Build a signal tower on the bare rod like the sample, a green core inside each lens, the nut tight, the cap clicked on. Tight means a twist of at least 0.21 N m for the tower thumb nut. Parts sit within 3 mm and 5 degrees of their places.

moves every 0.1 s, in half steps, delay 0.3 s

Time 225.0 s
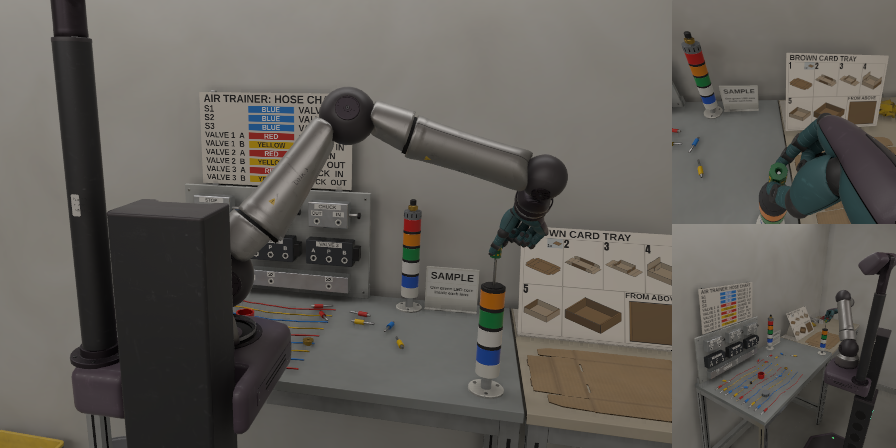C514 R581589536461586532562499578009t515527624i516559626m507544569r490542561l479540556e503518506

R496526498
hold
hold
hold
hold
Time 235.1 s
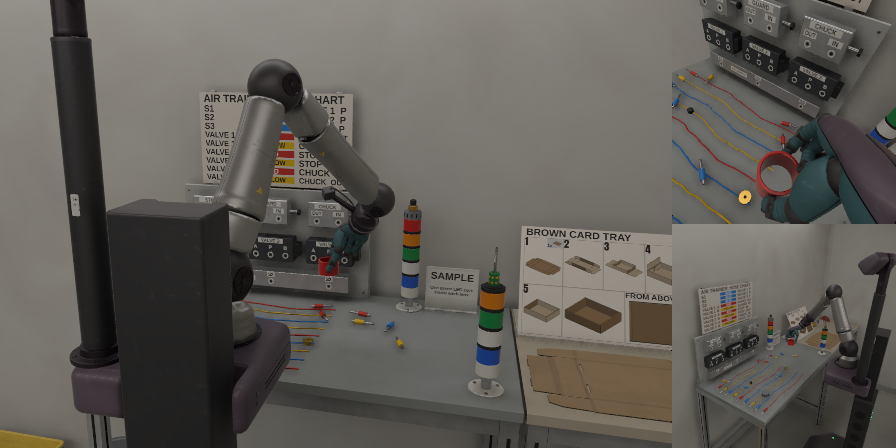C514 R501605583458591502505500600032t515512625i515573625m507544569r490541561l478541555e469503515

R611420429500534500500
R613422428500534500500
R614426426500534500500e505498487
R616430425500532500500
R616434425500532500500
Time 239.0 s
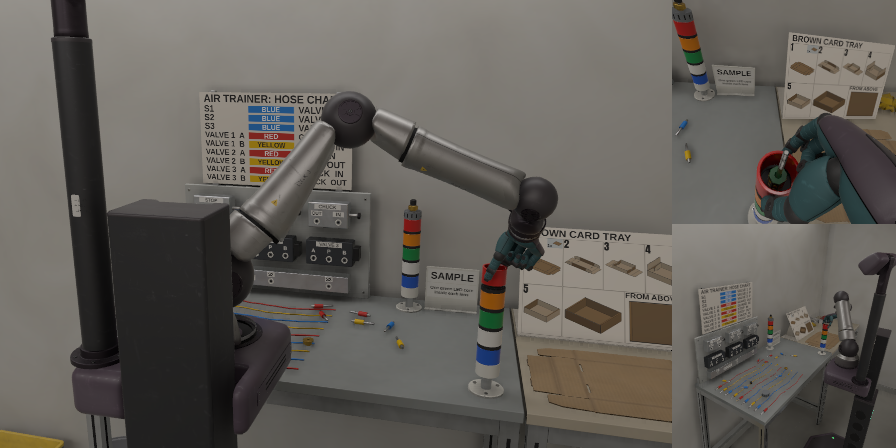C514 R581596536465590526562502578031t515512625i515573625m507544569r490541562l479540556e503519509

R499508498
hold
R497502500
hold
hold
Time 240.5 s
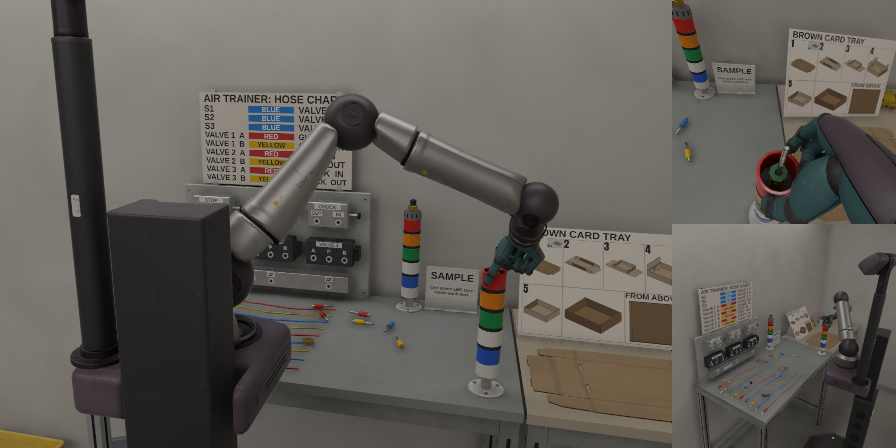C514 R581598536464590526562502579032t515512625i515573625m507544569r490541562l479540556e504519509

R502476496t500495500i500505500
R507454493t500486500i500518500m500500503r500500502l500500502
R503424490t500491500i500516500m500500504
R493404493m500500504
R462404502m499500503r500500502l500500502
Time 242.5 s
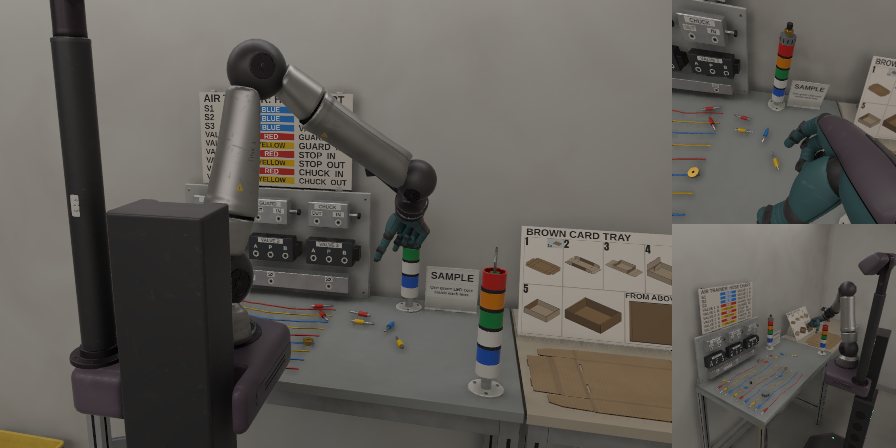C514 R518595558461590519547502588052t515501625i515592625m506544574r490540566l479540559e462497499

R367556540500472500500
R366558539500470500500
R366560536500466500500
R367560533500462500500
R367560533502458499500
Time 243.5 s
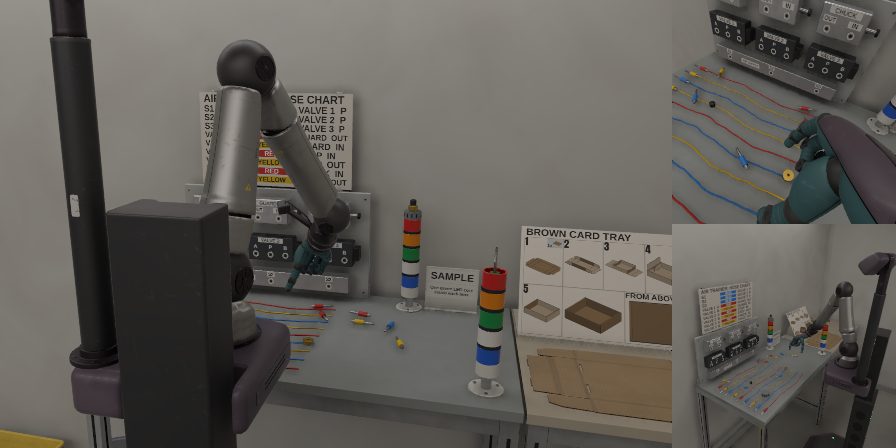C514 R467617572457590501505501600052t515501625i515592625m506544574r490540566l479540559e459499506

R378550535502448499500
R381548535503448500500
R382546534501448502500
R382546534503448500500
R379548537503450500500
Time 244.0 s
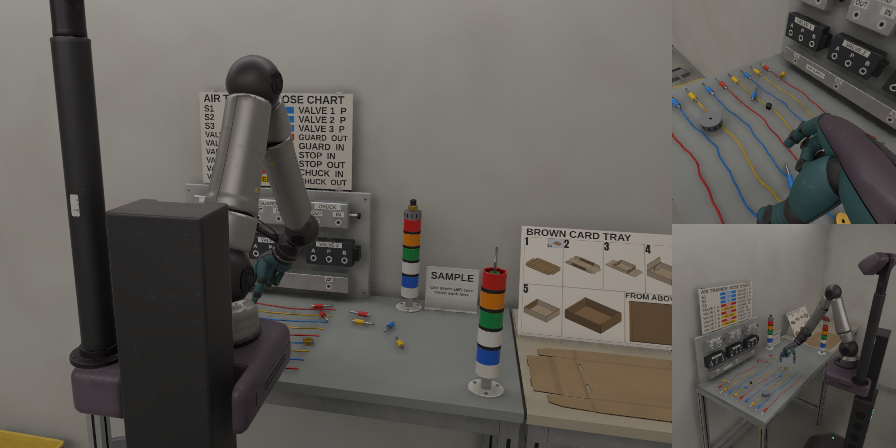C514 R441628580460590485467501594052t515501625i515592625m506544574r490540566l479540559e460505522

R375548537503450500500e463554583
R368550539501452502500
R367550540500454500500
R368550539500466500500
R375548537502478499500
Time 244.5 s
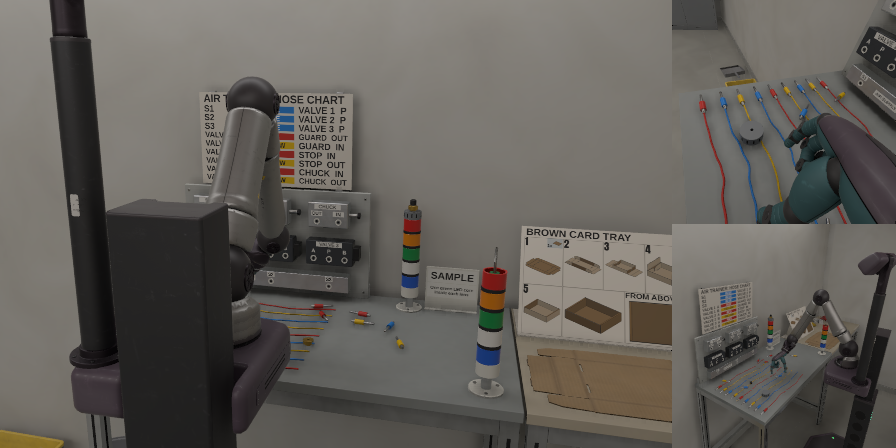C514 R419637587466590474439500579052t515501625i515592625m506544574r490540566l479540559e455515538

R394540531
R419530523
R452518515e473524517
R476508507
hold
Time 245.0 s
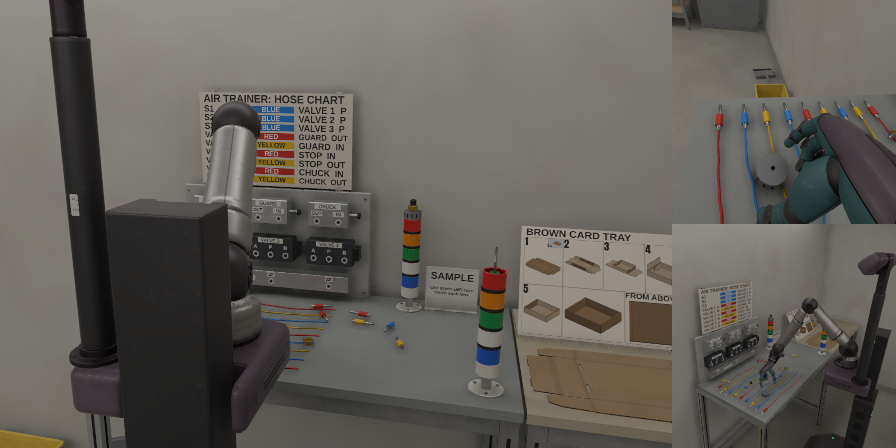C514 R396647594472590468427501568052t515501625i515592625m506544574r490540566l479540559e445525549

R499498498
hold
hold
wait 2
R505498497
hold
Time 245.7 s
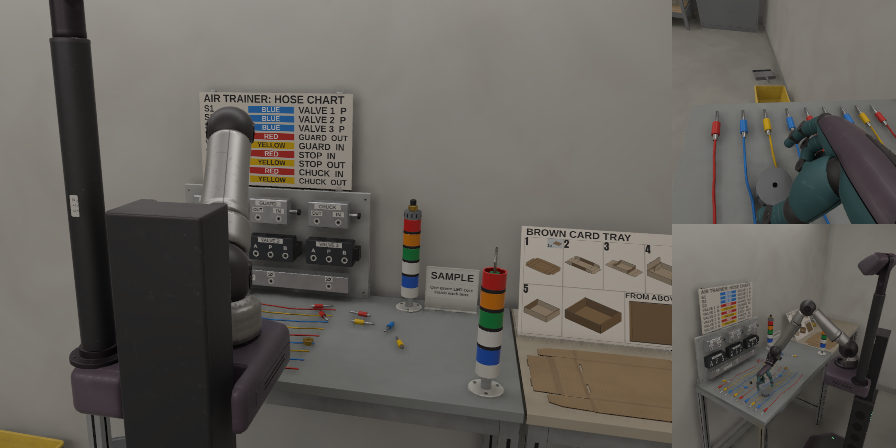C514 R392648595471591469427501569052t515501625i515592625m506544574r490540566l479540559e443527550

hold
R503498498
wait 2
R502514499t500503500i500495500
R502530499
R502546499i500495500
R502552499t500502500i500495500
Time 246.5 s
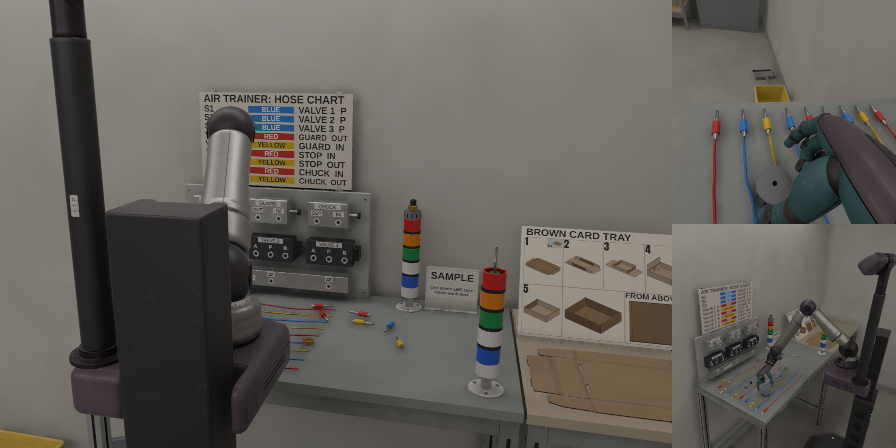C514 R393648595471591469427500569051t515502625i515591625m506544574r490540566l479540559e443527550

R502546499t500502500i500495500
R502536499t500503500i500495500
R500522497i500495500
Rt500502500i500495500
Rt500502500i500495500
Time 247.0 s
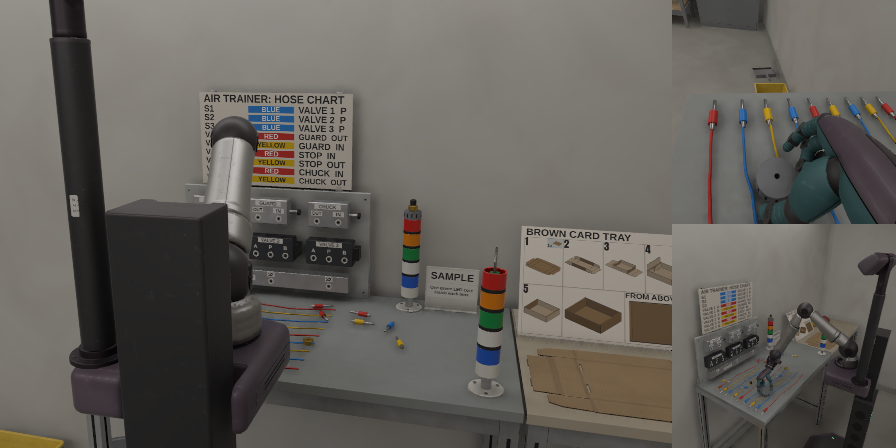C514 R393657595471591469427501569043t515505625i515583625m506544574r490540566l479540559e445534556

Rt500502500i500495500
Rt500502500i500495500
Rt500503500i500495500
Ri500495500
Rt501504500i500495500
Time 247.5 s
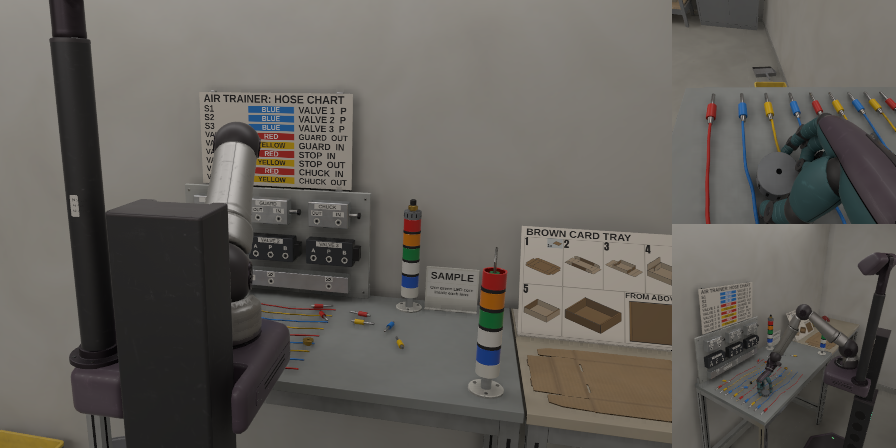C514 R393659595471591469427501569036t515508625i515576625m506544574r490540566l479540559e445535556

Rt501504500i500495500
Rt500505500i499498500
R503496498t500503499i500496499
R508478497t500507499i501492498m500500497r500500498l500500498
R517454493t500506499r500500497
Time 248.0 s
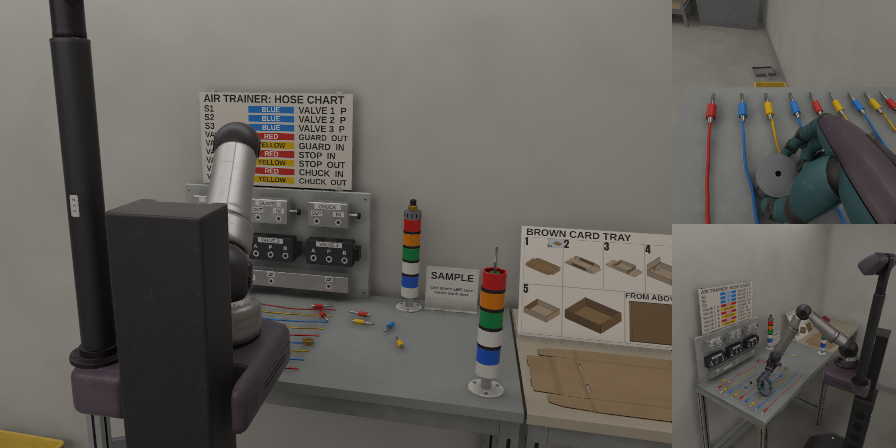C514 R393659595471591469427501569031t515511625i515571626m506544574r490540566l479540559e445535556

R540428487t500507500m500500497l501500497e507442458
R564410477t500506500i500494499m500500497r500500497e517426444
R590404471500506500500m500500497r500500497l500500498e529420433
R608408463500510500500t500505500i500495500l500500498e538422426
R619416460498516501500r499501499l500501499e542428424
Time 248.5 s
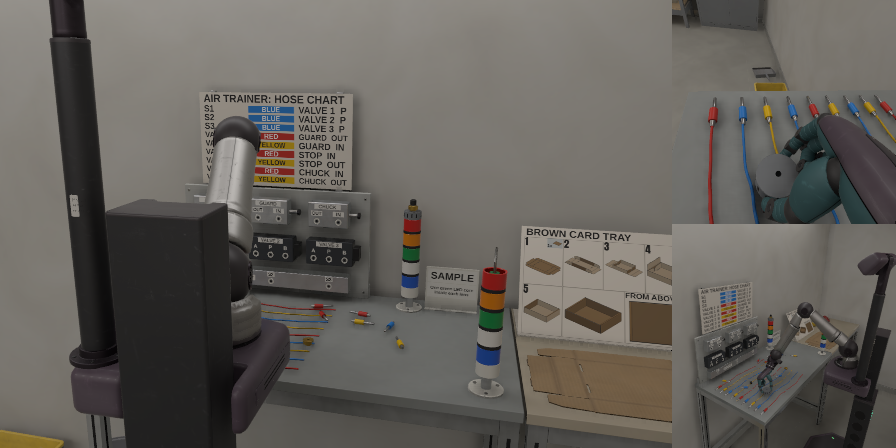C514 R397650593471591469427500569030t515512624i515570625m506544570r491540563l479540556e446527551

R626422457498520501500e541434422
R631428456498524501500e538440422
R632434455500528500500e534446420
R634438454500530500500m500500501e531452422
R634440454500532500500
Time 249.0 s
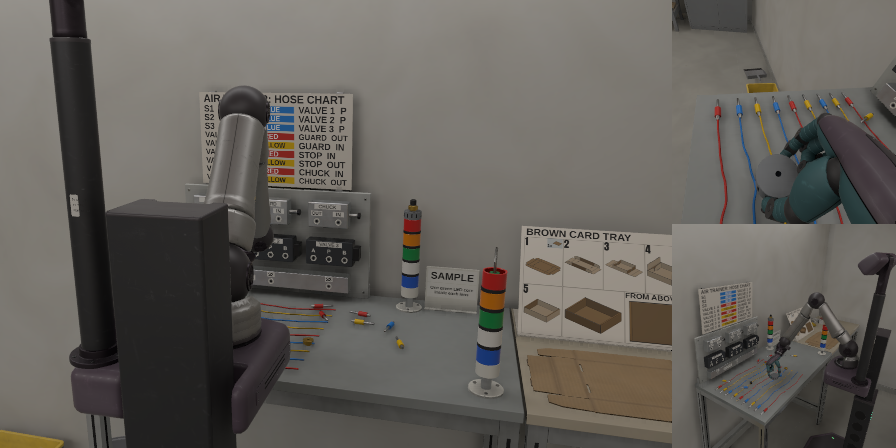C514 R418634587468591472434500575031t514512625i515571626m506544568r490541561l479540555e454513536

R636440453500534500500
R636442453500534500500
R636442453500536500500r500500501
R633442452498538501500
R634440454498538501500
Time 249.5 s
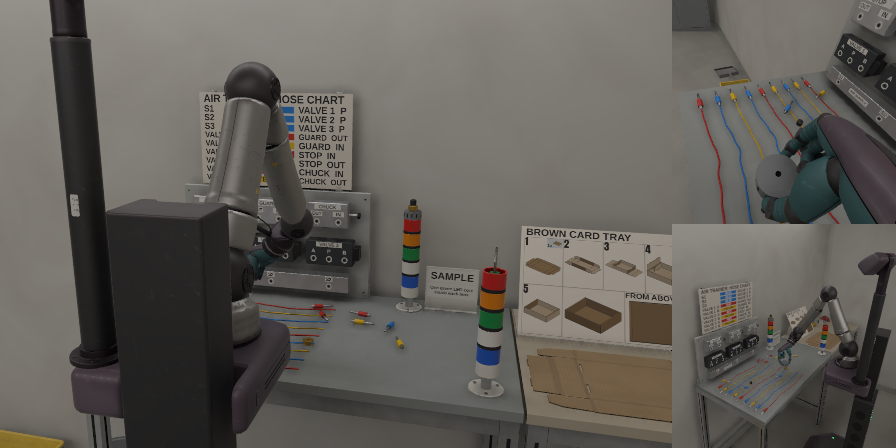C514 R444622579463591480452500588030t514512625i515571626m506544568r490541561l479541555e460504520

R633438452498540501500
R633438452500540500500
R633438453500540500500
R631436454499540498500
R631436454499540498500
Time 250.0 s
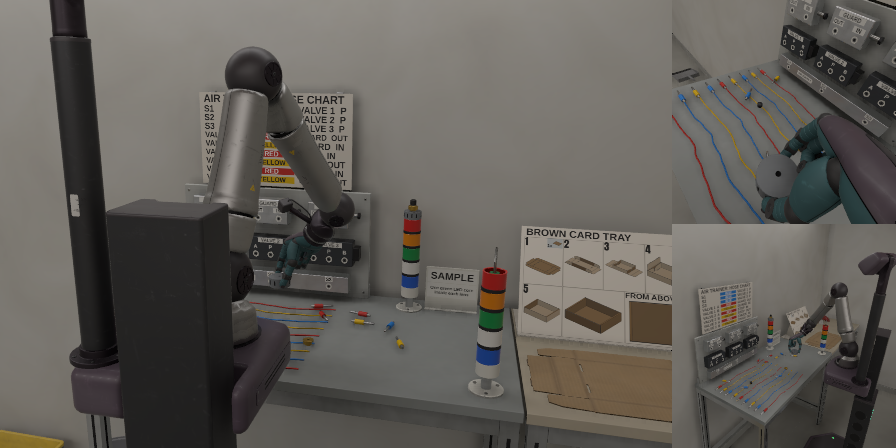C514 R470611571458590490476500597030t514512625i515571626m506544568r490541561l479541555e461499507

R630434455500542500500
R630434455500542500500
R630432455500540500500
R629430453500540500500
R629430453500538500500
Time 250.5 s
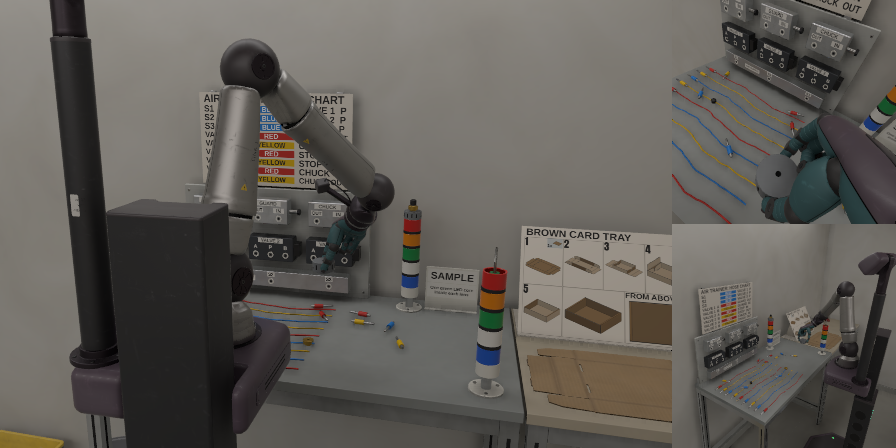C514 R499597562457590503507500600030t514512625i515571626m506544568r490541561l479541555e461497500

R627432454500538500500e516504508
R628434456500536500500
R628434456500536500500
R630436455500534500500
R631438454500532500500
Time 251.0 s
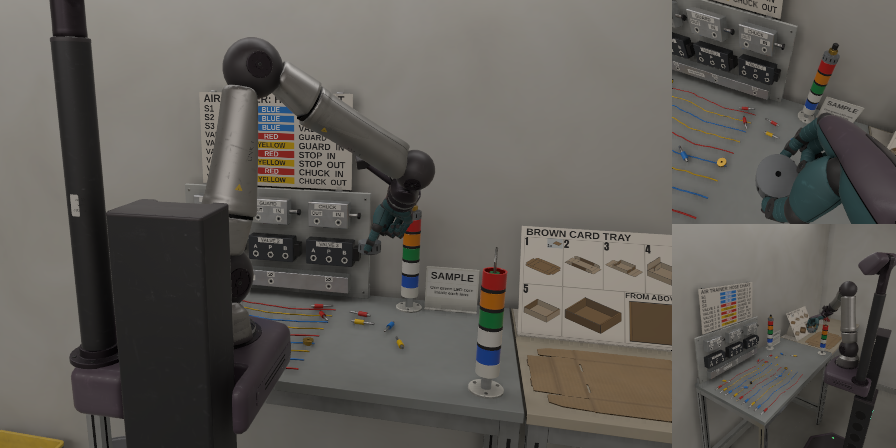C514 R525583553460590514533500594030t514512625i515571626m506544568r490541561l479541555e464498500

R631444454500530500500
R634450454500528500500
R636462453499526498500
R639474453499522498500
R634494454500516500500
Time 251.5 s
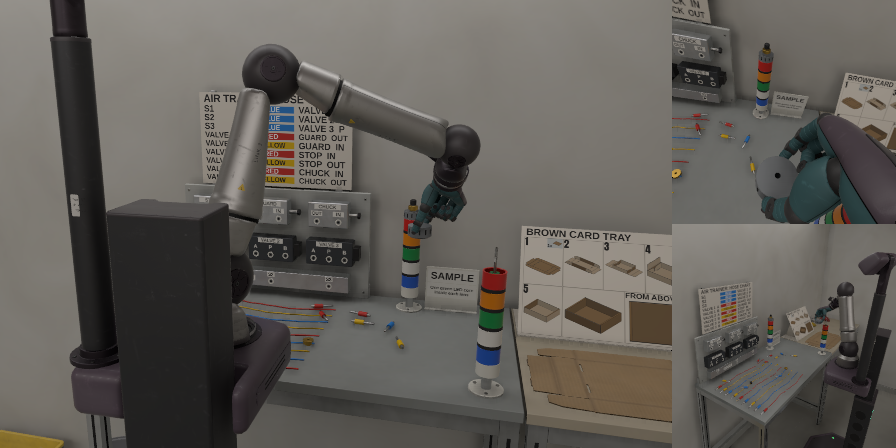C514 R548572546463590522551500586030t514512625i515571626m506544568r490541561l479541555e474501504

R624514457500510500500
R595532467
R561542479e562542508
R528534488
hold
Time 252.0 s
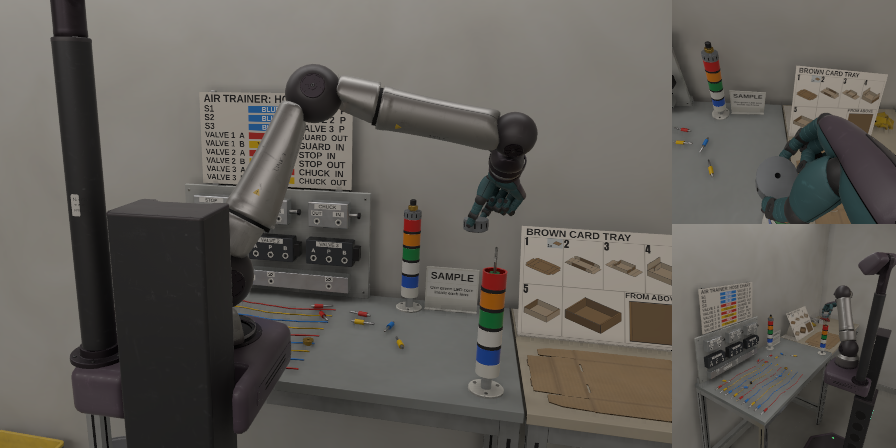C514 R575570538466590526561501579030t514512625i515571626m506544568r490541561l479541555e493511507

hold
hold
R499500498
hold
hold
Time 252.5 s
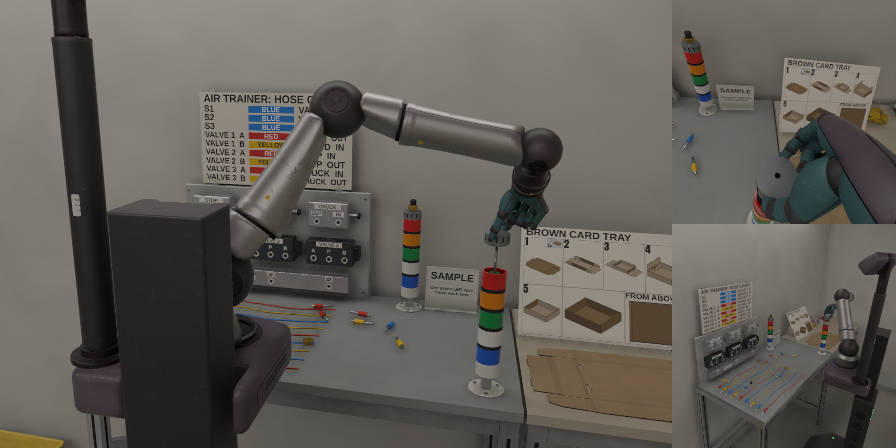C514 R581575536466591526562500579030t514512625i515571626m506544568r490541561l479541555e497514508

hold
R494496499
R493496500
hold
hold
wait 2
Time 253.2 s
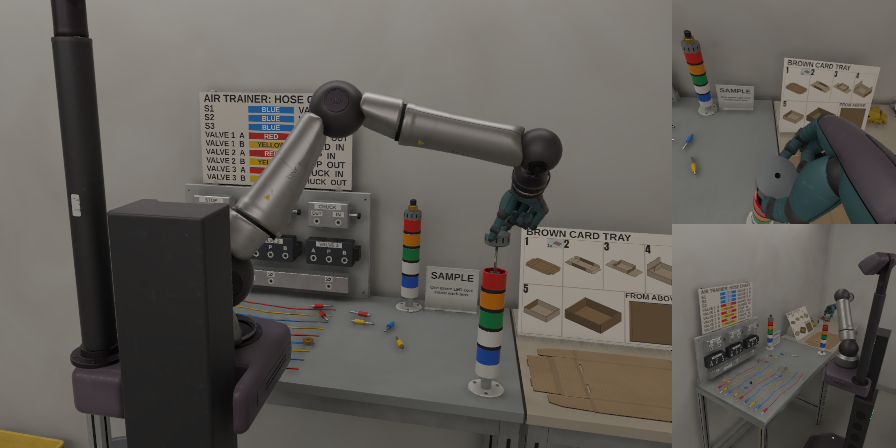C514 R581575536467591526562500579030t514512625i515571626m506544568r490541561l479541555e497514508

R497500500
R500502500
hold
R500504500
R498508501
R497514500
R497524500
R497534500
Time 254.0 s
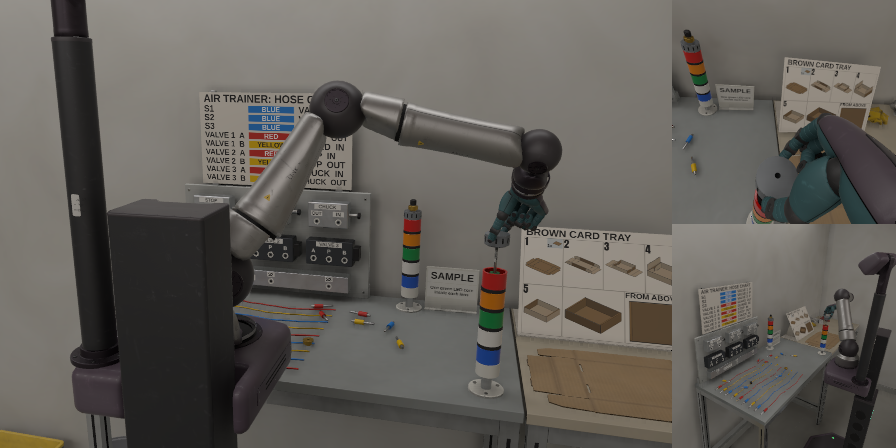C514 R581576536467591526562500579030t514512625i515571626m506544568r490541561l479541555e497514508

R499550498
R499562498
R498560497
R496548498
R496528498
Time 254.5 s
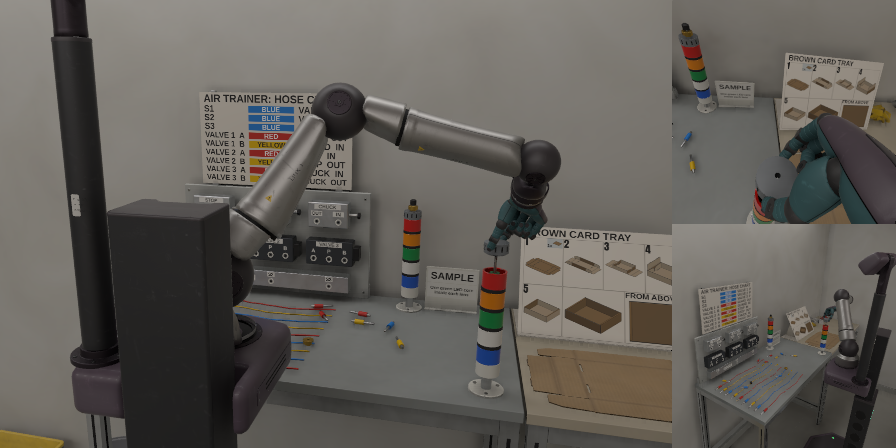C514 R581584536466590526562500579030t514512625i515571626m506544568r490541561l479541555e499516508

hold
hold
hold
R497500500502496499500t500503500i500496499
R497498500502492499500t500501500i500499500
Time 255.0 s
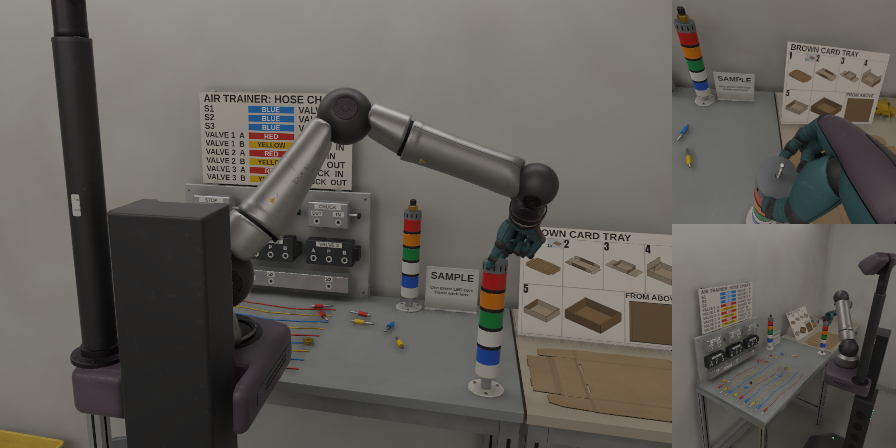C514 R581590536467591526562500579030t514512625i515570626m506544568r490541561l479541555e501517509

R497498500500490500500t500499500i500501500
R497496500500492500500t500497500i500504500
R493478500t500495500i500505500
R487458502t500491500i500515500m500500502r500500502l500500502
R470440509500498500500t500496500i500512500m500500504
R448436520t500502500i500508500m500500504r500499503e445462505
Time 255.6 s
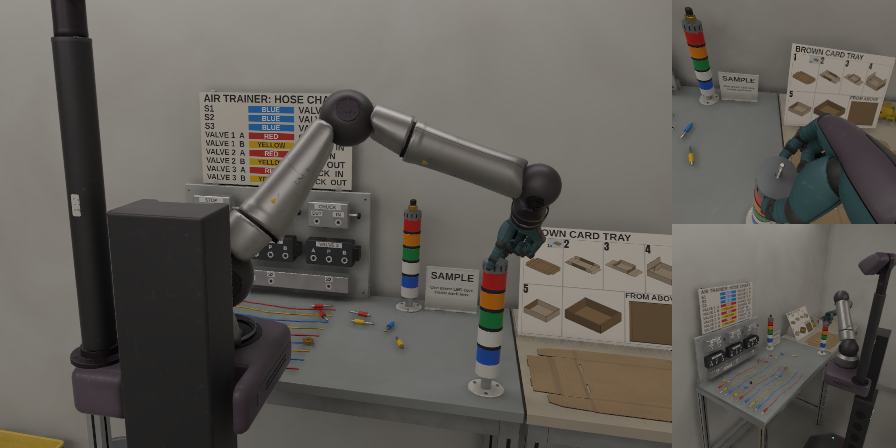C514 R581590536465590525558500582035t514509625i515574626m506544569r490541561l479541555e502518508

R421452537t501505500i500501499m500500503r500500502l500500502e424452510
R397476548m500500502r500500502
R384506558500498500500r500500502
R380530558500496500500l500499501
R381548560500494500500
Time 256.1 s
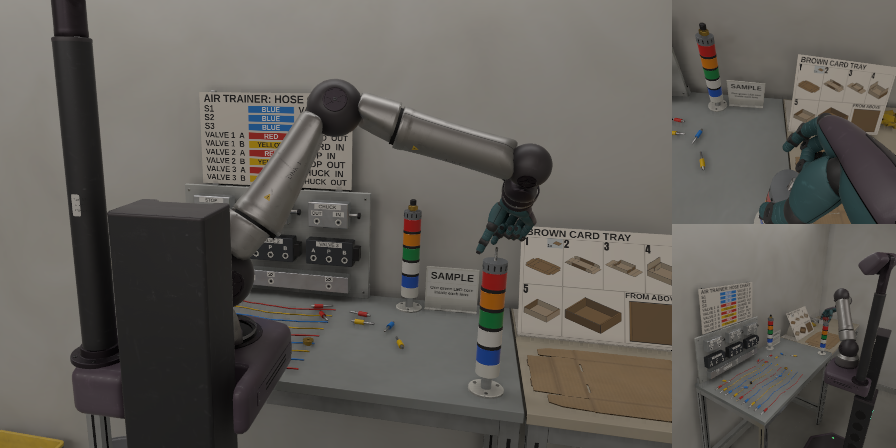C514 R570580541465590525557500582041t515508625i515585625m506544573r490540565l478540558e491510509

R385560559500494500500
R388568560500492500500l501499501
R391574557500488500500
R393580556500486500500
R396584557500482500500
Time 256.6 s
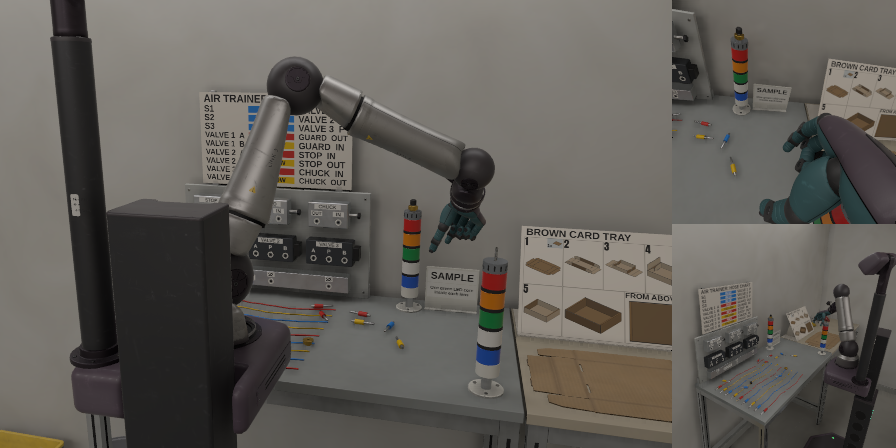C514 R548589553465590524555499584041t515508625i515585625m506544574r490540566l478539559e476503508

R399586554500480500500e492508527
R400588556500476500500
R402590555500474500500
R402590555500470500500
R403590554500466500500
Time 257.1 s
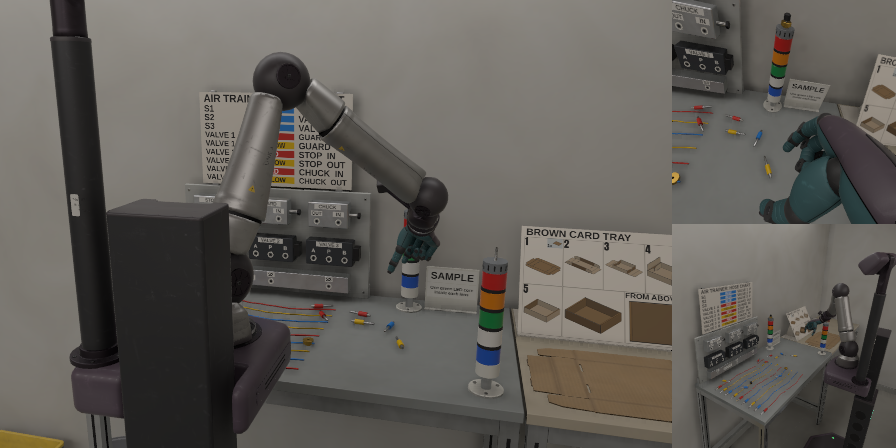C514 R527606565462590519544500590041t515508625i515585625m506544574r490540566l479539560e473503512

R400590553500462500500
R400590553500460500500
R400590553500460500500
R400590553500460500500
R402588552502462499500
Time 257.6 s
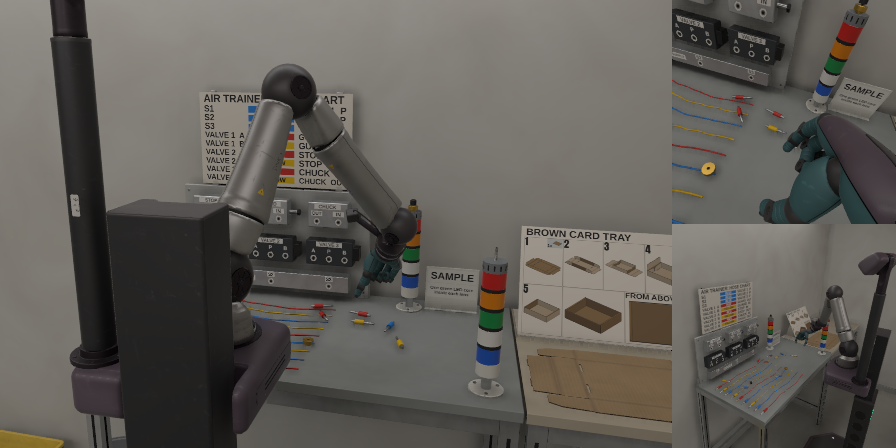C514 R510622575459590511525500597041t515508625i515585625m506544574r490540566l479539560e477509521

R403586549502468499500e508554570
R409582545502476499500
R421570537500484500500
R439554528
R463532517
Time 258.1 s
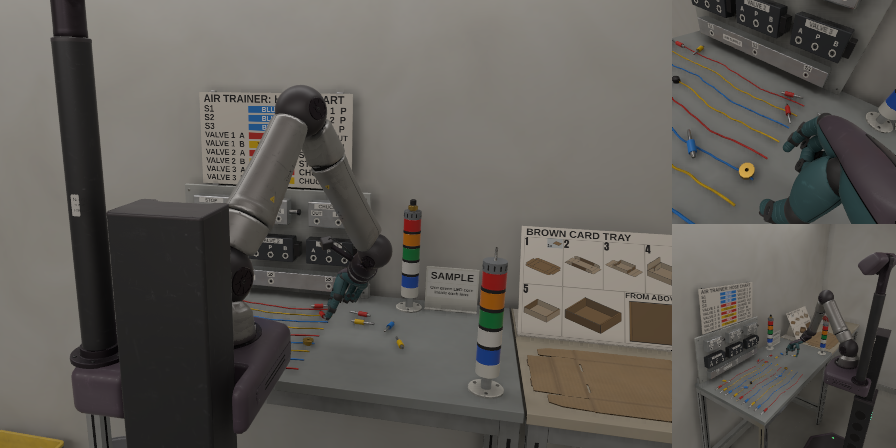C514 R490640585457591500499500600041t515508625i515585625m506544574r490540566l479539560e480519535

hold
hold
hold
hold
hold
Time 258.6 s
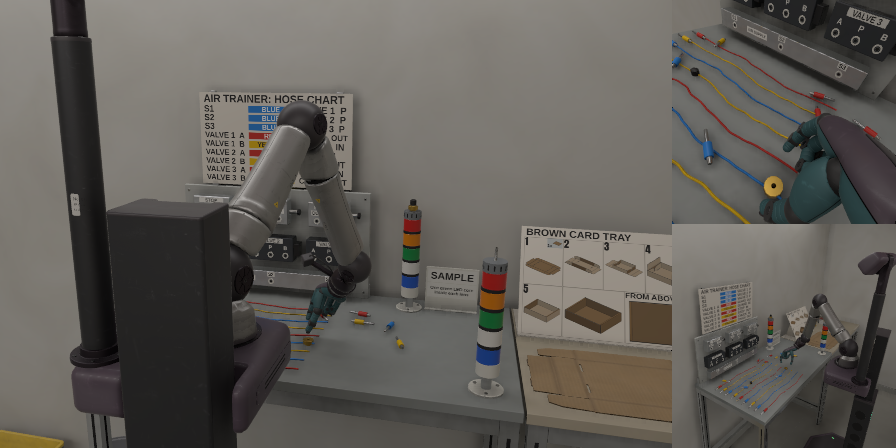C514 R481649590458590497494500600041t515508625i515585625m506544574r490540566l479539560e480523540

hold
R502500496
hold
R503500498
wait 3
R499510498t500503500i500495500
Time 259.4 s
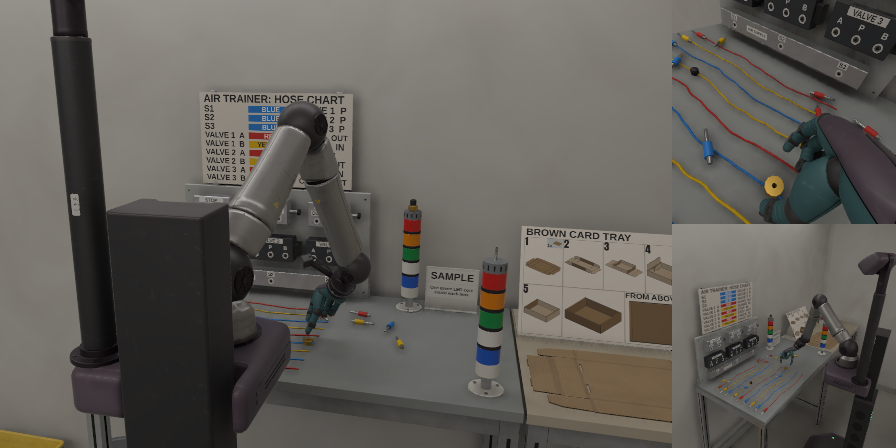C514 R481649590458591497494500600041t515508625i515585625m506544574r490540566l479539560e480524540

R499522498
R499534498t500504500i500495500
R499540498t500503500i500495500
R499542498t500503500i500495500
R499538498t500503500i500495500
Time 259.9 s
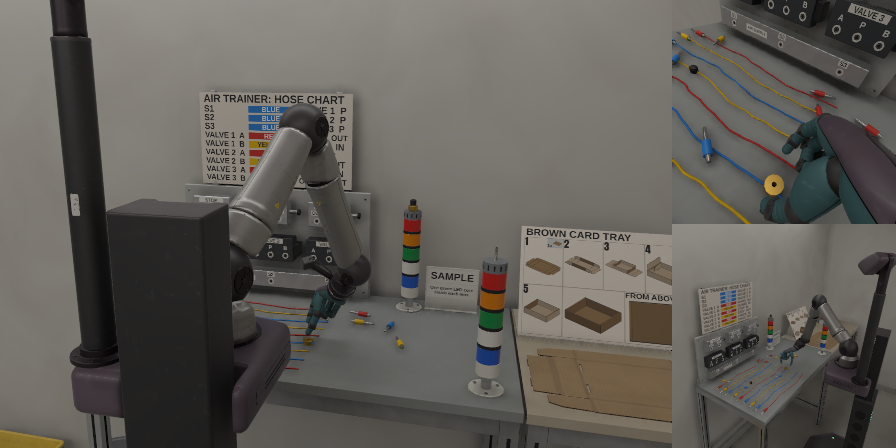C514 R481652590458591497494500600036t515511625i515580625m506544574r490540566l479539560e481526541

R500532497t500504500i500495500
R500524497t500504500i500496500
Rt500504500i500496500
Rt500505500i500496500
Rt500505500i500496500
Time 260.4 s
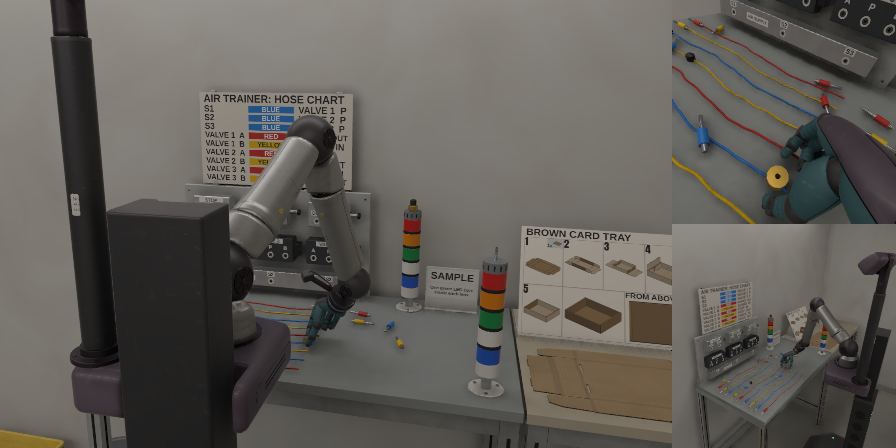C514 R481659590457590497494500600026t515517625i515573625m506543574r490540566l479539560e485531544

Rt500505500i500496500
Rt500505500i500496500
Rt500505500i500496500
Rt500505500i500495500
Rt500506500i500495500
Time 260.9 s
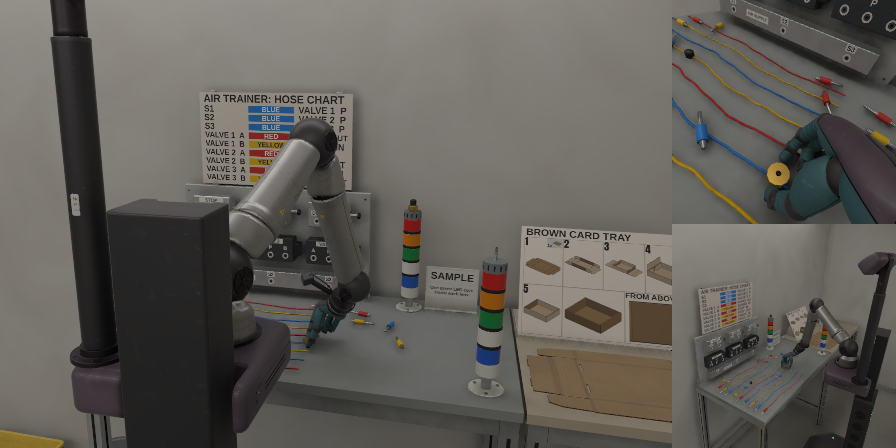C514 R481660590458591497494500600018t515523625i515568625m506543574r490540566l479539560e485532544

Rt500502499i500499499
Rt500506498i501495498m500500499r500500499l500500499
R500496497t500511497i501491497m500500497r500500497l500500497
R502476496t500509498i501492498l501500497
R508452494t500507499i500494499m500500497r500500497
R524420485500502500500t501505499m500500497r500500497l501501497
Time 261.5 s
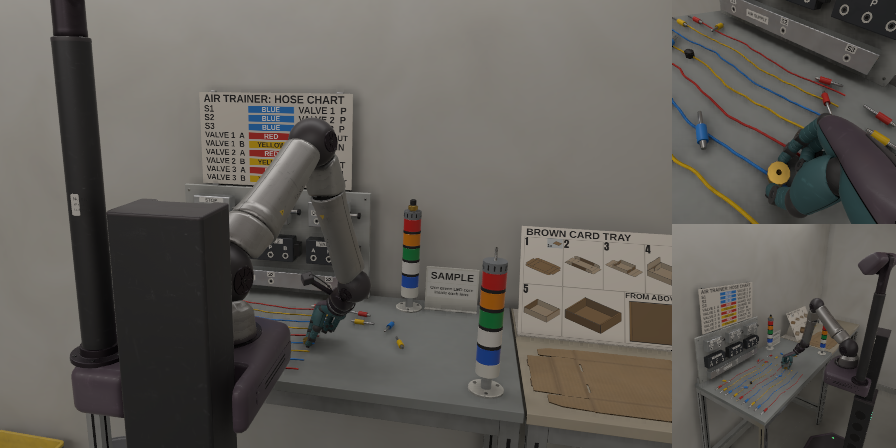C514 R481660590458591497494500600013t515526624i516565625m506544573r490540565l479539559e485532544

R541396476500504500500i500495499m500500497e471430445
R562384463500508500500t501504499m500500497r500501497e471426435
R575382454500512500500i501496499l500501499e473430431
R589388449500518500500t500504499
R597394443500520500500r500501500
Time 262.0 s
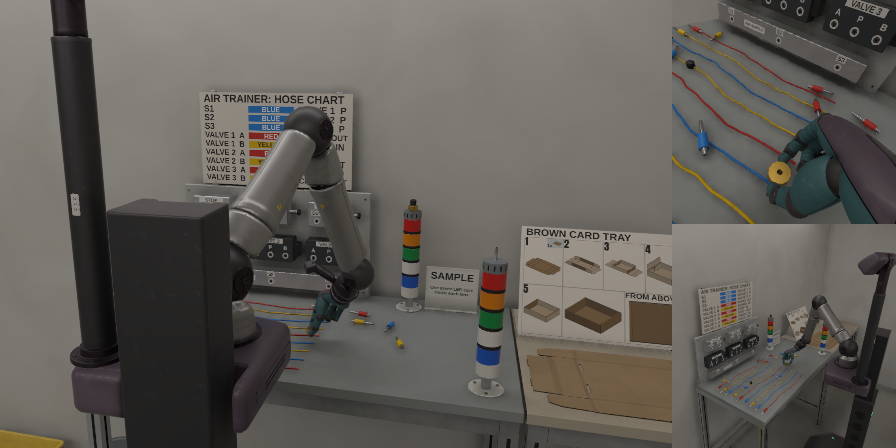C514 R485648587458591498496500600013t515526624i515566625m506544569r490540561l479540555e481521537

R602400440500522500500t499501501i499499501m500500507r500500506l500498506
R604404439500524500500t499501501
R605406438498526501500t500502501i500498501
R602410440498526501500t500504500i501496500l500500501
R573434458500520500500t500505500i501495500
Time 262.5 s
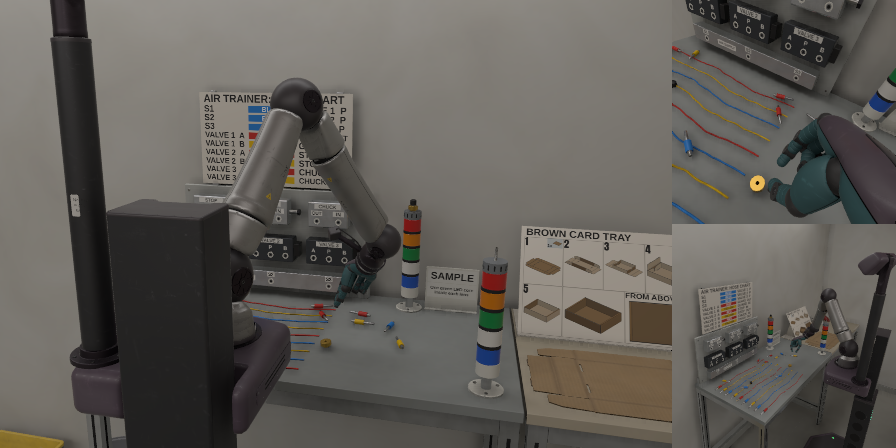C514 R505624577458591505510499600006t515531624i515562625m506543572r490540565l479539558e478510523

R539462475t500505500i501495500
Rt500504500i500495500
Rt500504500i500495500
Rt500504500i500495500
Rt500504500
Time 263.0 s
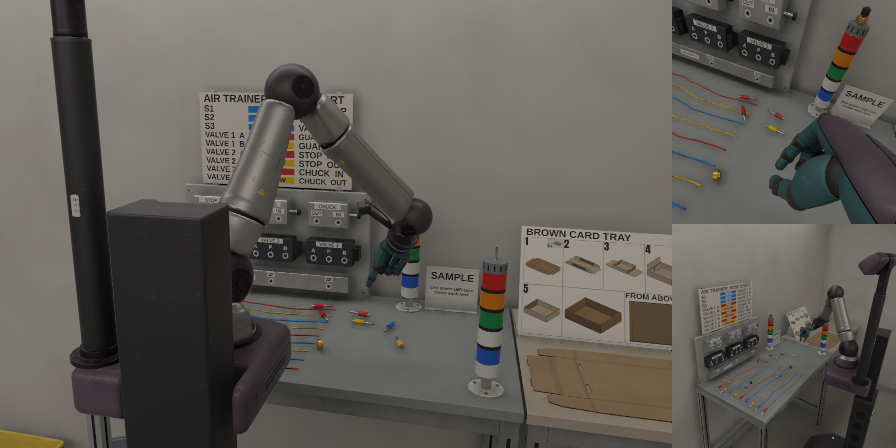C514 R519613569459591509522500598000t515536624i517556626m506544574r490540566l479539560e477506516

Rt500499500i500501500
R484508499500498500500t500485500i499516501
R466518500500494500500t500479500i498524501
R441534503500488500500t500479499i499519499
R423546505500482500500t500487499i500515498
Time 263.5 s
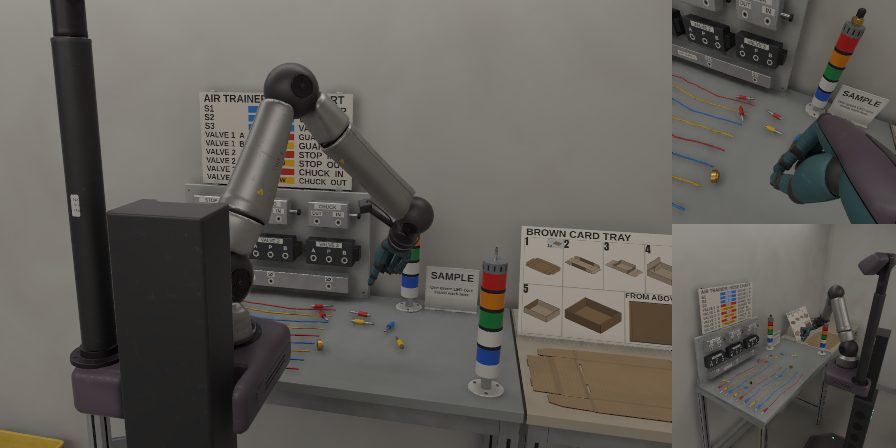C514 R519613569459591509522500598000t515537625i516554626m506544574r490540566l479539560e477506516

R411556506500478500500i500507499
R406560505500474500500
R406564505500470500500
R406566505500468500500
R410570505500470500500
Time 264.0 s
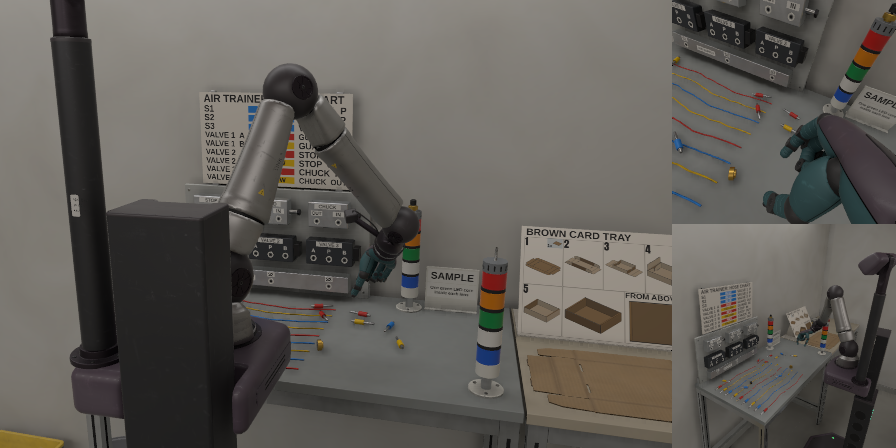C514 R506620570458591505512500599029t515516624i515577625m506544574r490540566l479539560e476507518

R414574507500470500500
R423580505500474500500e519542555
R436588503500478500500e526552560
R460594502500484500500
R483598500
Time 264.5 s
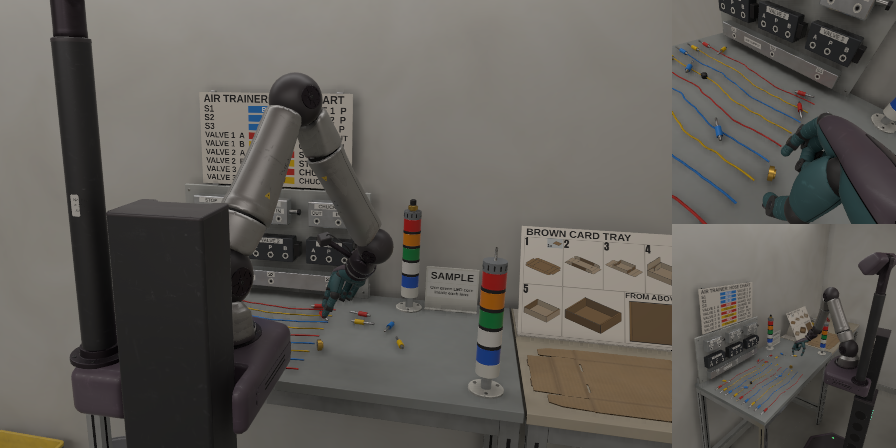C514 R487636572458591495490500599030t515515624i515578626m506544574r490540566l479539560e479513526

R506588501
R520570501
R524544503
R521520502
R518504502
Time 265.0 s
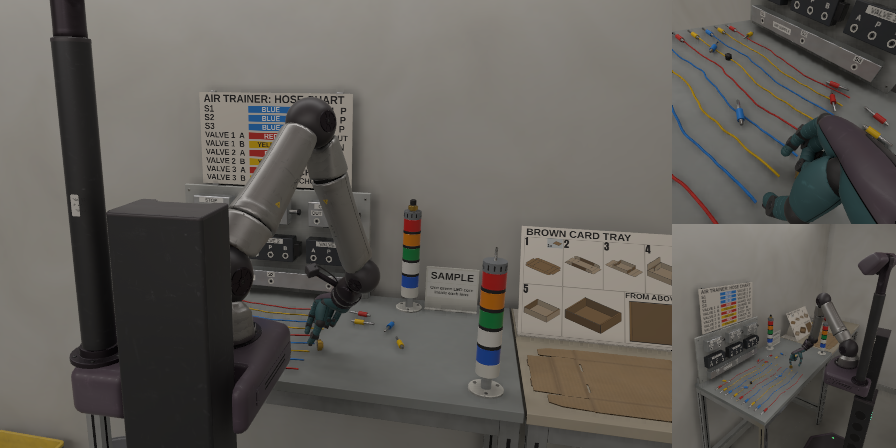C514 R483652572458590492483501598030t515515624i515578626m506544574r490540566l479539560e488525537

R514498500
R513494501
R513494501
R514494502
R514492502
